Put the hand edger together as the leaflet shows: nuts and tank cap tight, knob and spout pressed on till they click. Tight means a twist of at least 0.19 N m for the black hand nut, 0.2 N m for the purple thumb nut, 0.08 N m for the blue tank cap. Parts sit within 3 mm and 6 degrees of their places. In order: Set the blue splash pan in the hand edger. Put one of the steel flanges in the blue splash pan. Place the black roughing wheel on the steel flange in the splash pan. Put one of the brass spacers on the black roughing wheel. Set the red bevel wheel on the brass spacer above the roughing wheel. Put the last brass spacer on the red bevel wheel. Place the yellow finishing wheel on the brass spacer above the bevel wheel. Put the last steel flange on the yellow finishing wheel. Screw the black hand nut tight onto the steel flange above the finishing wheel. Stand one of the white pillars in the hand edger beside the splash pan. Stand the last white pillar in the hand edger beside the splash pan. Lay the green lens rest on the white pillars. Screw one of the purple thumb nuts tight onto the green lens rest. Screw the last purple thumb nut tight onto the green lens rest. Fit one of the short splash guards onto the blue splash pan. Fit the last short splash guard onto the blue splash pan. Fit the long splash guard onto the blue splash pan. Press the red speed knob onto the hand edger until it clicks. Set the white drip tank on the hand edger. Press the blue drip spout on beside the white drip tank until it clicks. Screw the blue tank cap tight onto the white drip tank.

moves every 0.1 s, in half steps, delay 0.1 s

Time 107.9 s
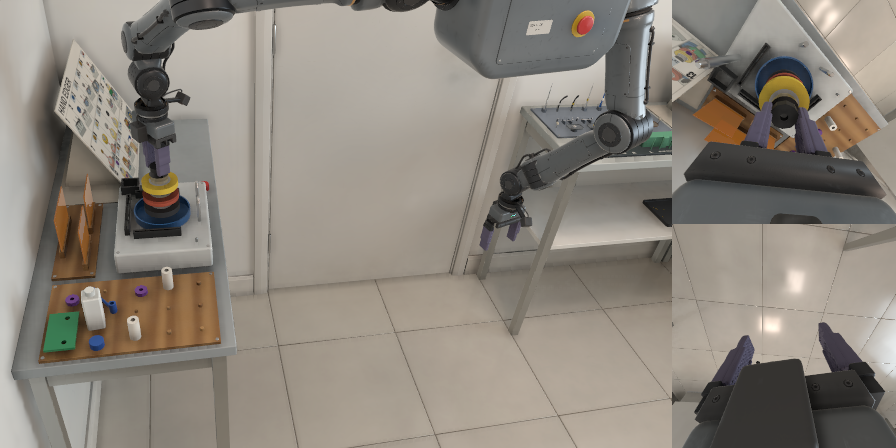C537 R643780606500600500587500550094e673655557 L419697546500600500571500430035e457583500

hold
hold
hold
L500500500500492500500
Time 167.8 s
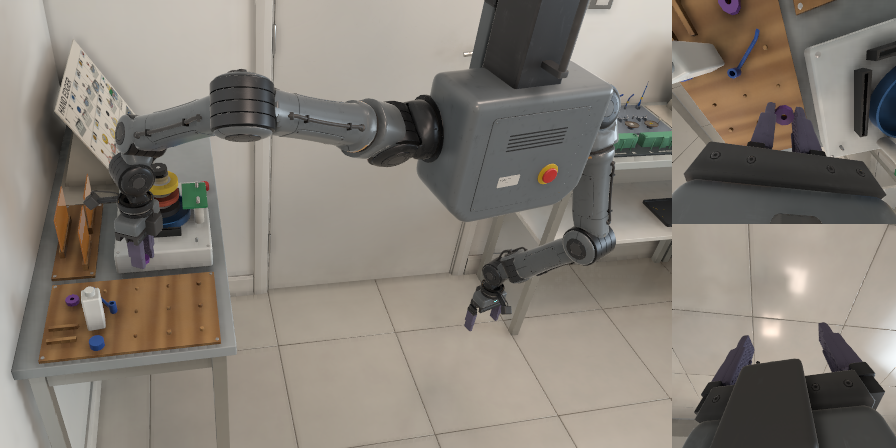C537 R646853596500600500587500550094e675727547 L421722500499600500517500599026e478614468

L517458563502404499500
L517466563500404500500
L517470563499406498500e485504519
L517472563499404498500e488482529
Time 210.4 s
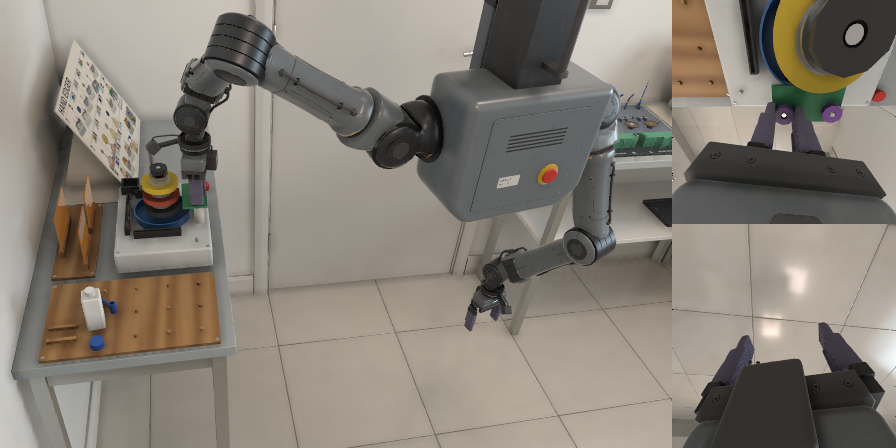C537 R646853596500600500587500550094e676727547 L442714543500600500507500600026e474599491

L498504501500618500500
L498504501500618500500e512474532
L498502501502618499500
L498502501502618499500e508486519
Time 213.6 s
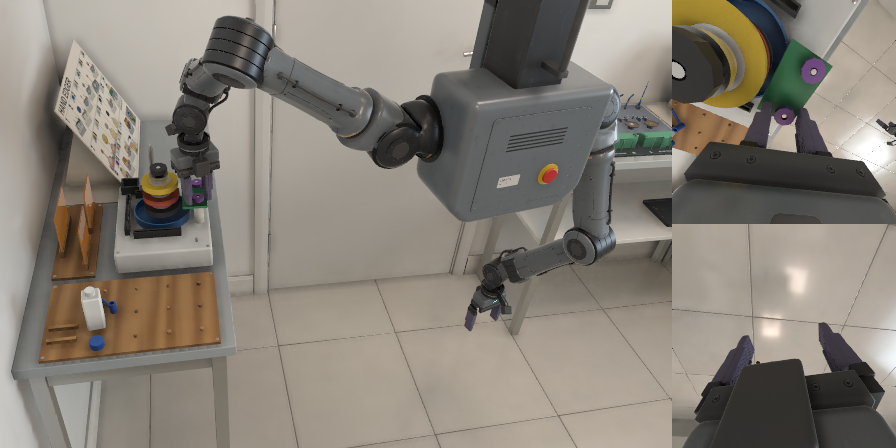C537 R646853596500600500587500550094e676727547 L441714543500600500578500562036e473602489

L500502500500382500500
L500500500498384501500
L500500500498384501500e494520489
L500500500500384500500
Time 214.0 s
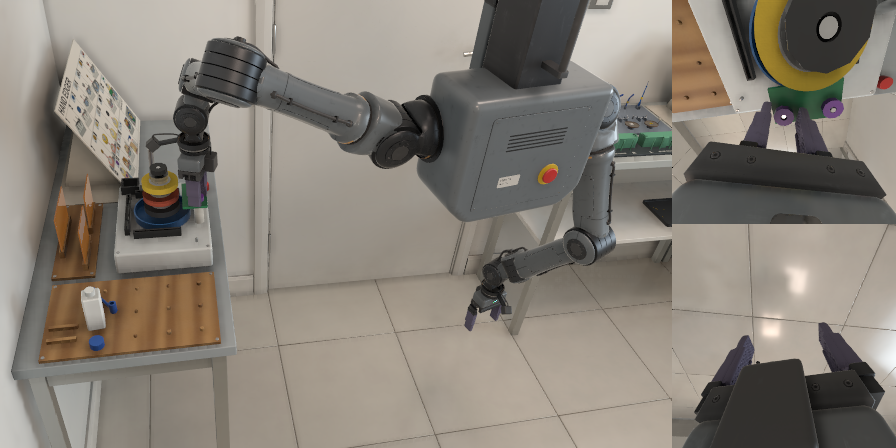C537 R646853596500600500587500550094e676727547 L441714543500600500499500600036e470609485

L500500500500384500500
L500500500500384500500
L500500500500384500500
L500500500500384500500
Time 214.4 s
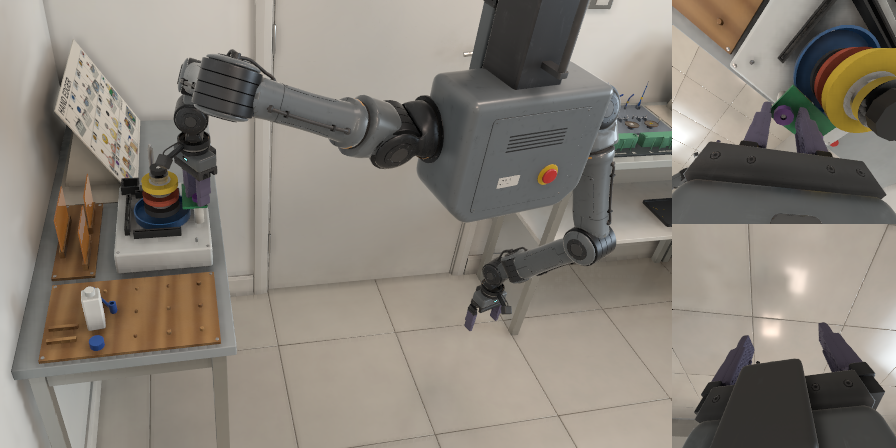C537 R646852596500600500587500550094e676727547 L441714543500600500421500562036e469614482

L500500500497384499500
L500500500497384499500
L500500500500392500464e499504498
L502502499500434500500
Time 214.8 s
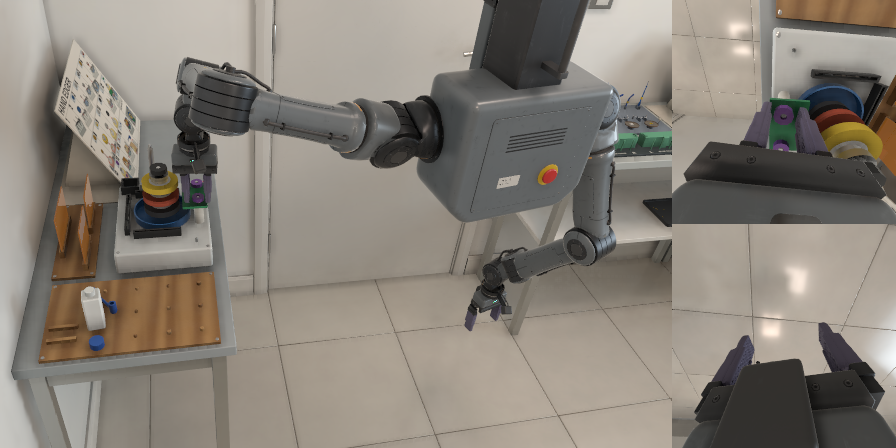C537 R646853596500600500587500550094e676727547 L441714543500600500403500477036e468619480

L502502499500478500500
hold
hold
hold
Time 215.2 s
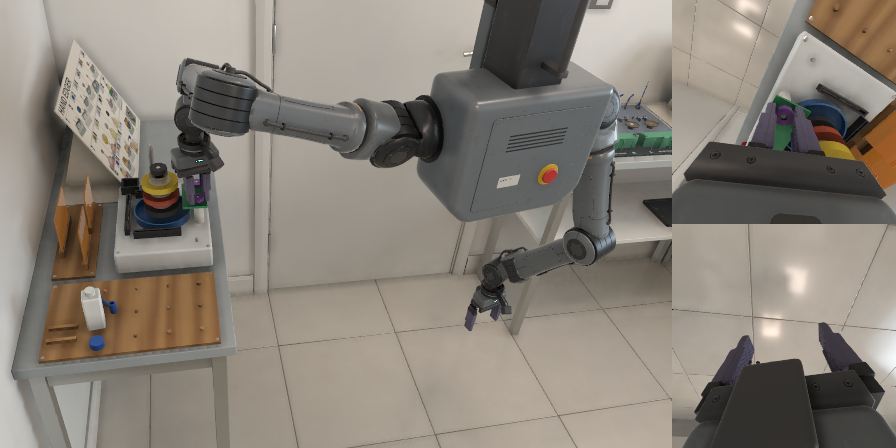C537 R646853596500600500587500550094e676727547 L441714543500600500414500450025e468619480

L500500500500508500500
L500500500500550500500
L500500500500594500500
L500500500500614500500e506474511
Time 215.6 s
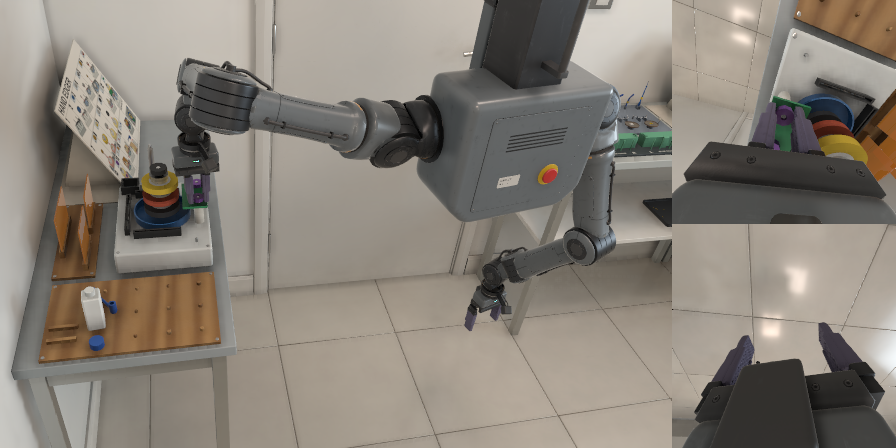C537 R646853596500600500587500550094e676727547 L441714543500600500403500474024e468618480

L500500500500616500500
L500500500502616499500
L500500500502616499500
L500500500500616500500
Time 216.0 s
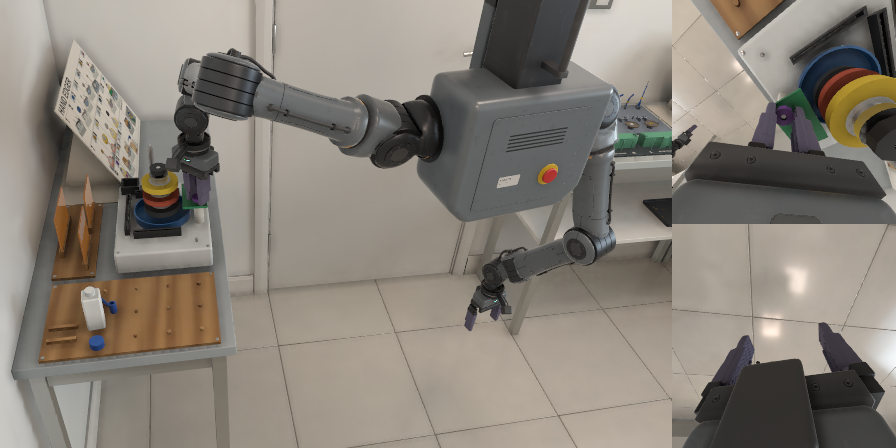C537 R646853596500600500587500550094e676727547 L441714543500600500419500559025e469613482

L500500500500618500500
L500500500500616500500e508470520
L500500500500616500500
L500500500500618500500
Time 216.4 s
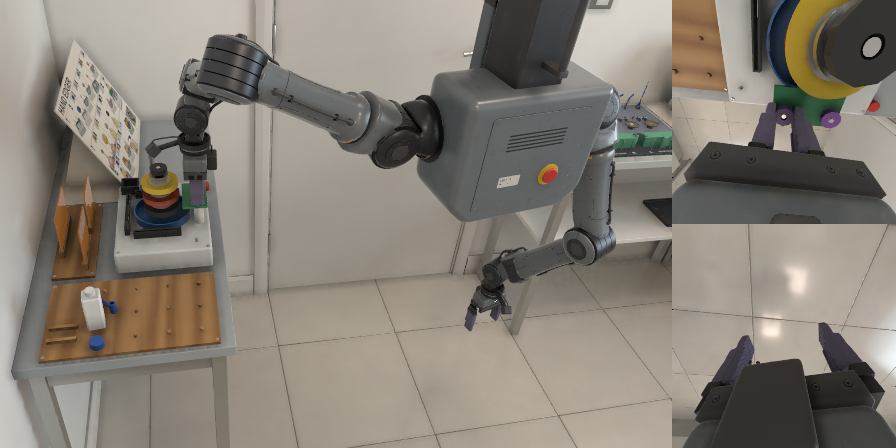C537 R646853596500600500587500550094e676727547 L441714543500600500496500600024e471607485

L500500500500616500500
L500500500500616500500
L500500500500616500500
L500500500500616500500e511470530
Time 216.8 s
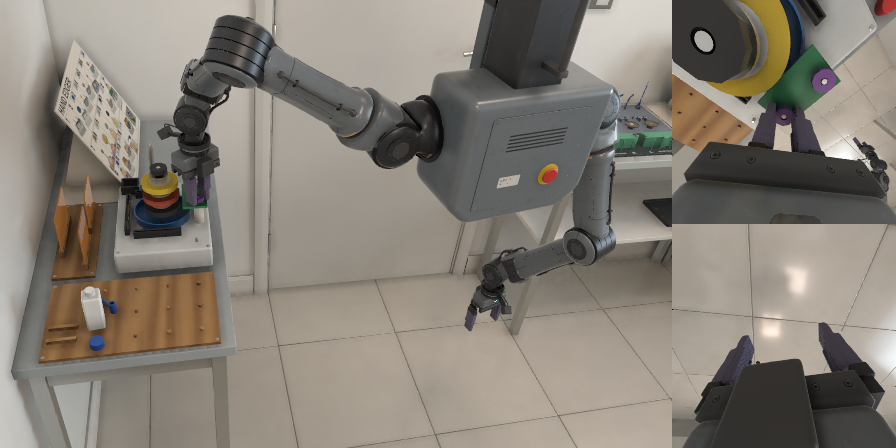C537 R646853596500600500587500550094e676727547 L441714543500600500576500565024e473601490

L500500500500616500500
L500500500500618500500
L500500500500616500500
L500500500500616500500
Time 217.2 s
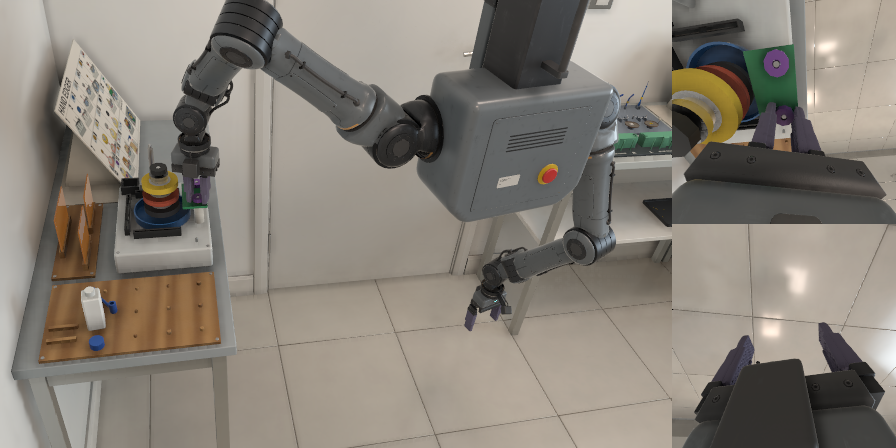C537 R646853596500600500587500550094e676727547 L441714543500600500598500481024e476595496

L500500500499616498500e507486521
L500500500499616498500e505492513
L500500500500608500500
L500500500500568500500
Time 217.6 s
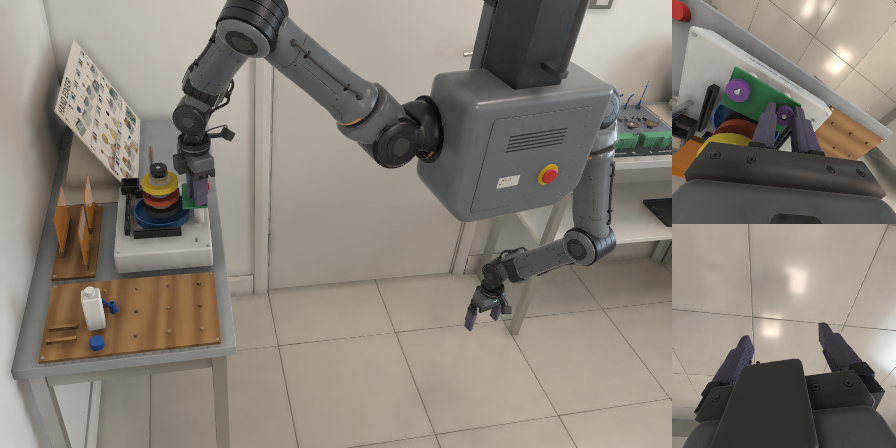C537 R646853596500600500587500550094e676727547 L441714543500600500548500412024e477591500

hold
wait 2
L500500500500500500511
hold
hold
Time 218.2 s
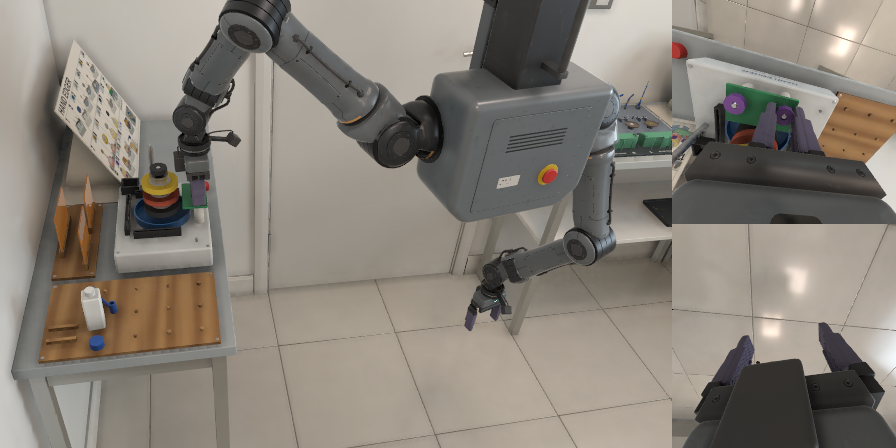C537 R646852596500600500587500550094e676727547 L441714543500600500529500404024e478590502

hold
hold
hold
L500500500500474500500
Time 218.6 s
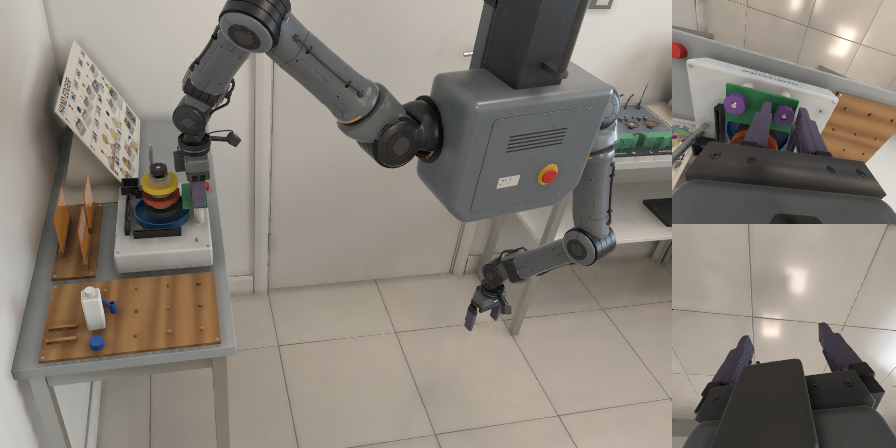C537 R646852596500600500587500550094e676727547 L441714543500600500529500404035e478590502

L500500500500426500500
L500500500500394500500
L500500500500384500500
L500500500500384500500
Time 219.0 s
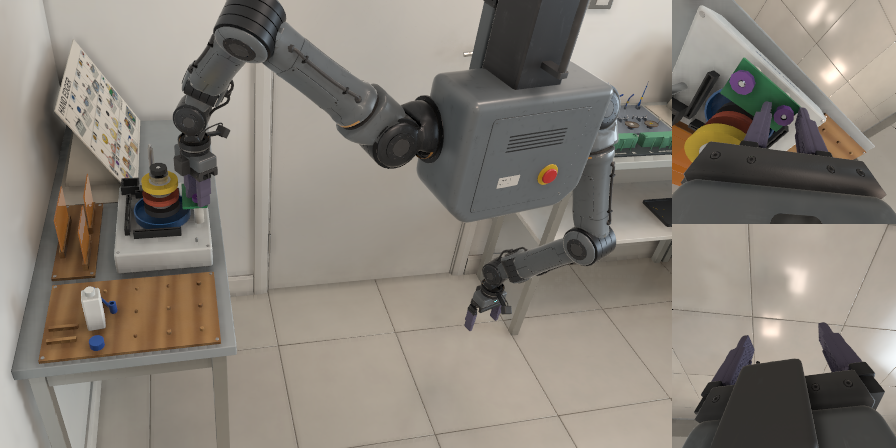C537 R646853596500600500587500550094e676727547 L442714543500600500578500438035e477593498

L500500500500384500500
L498500501500384500500
L498500501500384500500
L500500500499384498500
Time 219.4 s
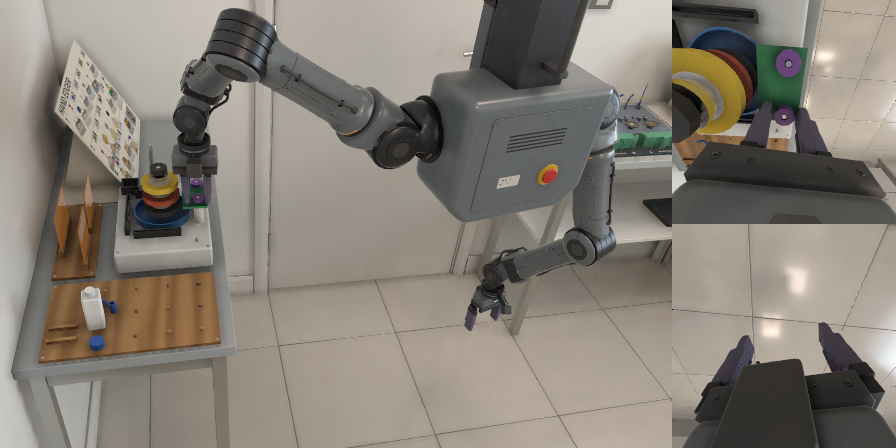C537 R646852596500600500587500550094e676727547 L441714543500600500597500522035e474599492

L502500499497384499500
L500500500498384501500
L500500500498382501500e492522484
L500500500500384500500
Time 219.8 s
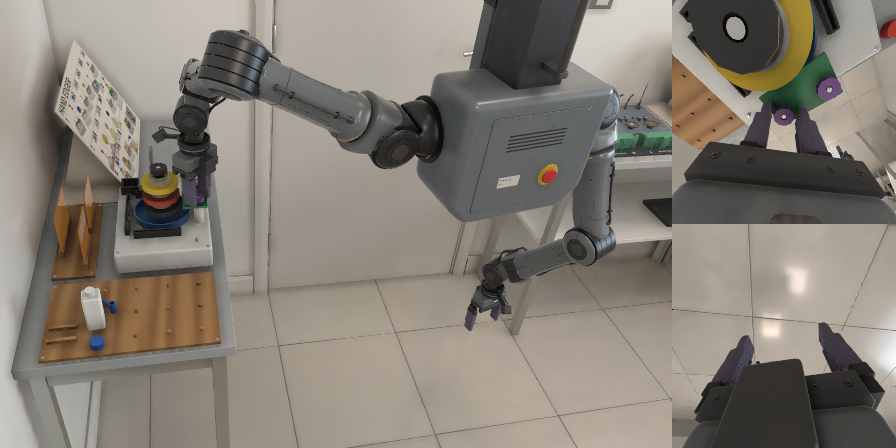C537 R646852596500600500587500550094e676727547 L441714543500600500543500590035e472606487

L500500500500384500500
L500500500498384501500
L500500500498384501500
L500500500500384500500
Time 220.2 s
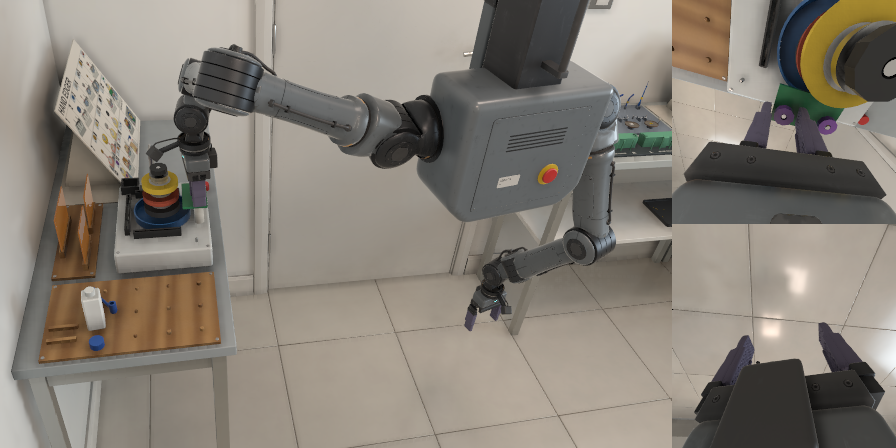C537 R646853596500600500587500550094e676727547 L441714543500600500456500590035e470611483

L500502500500384500500
L500502500500384500500
L500500500500384500500
L500500500499384498500
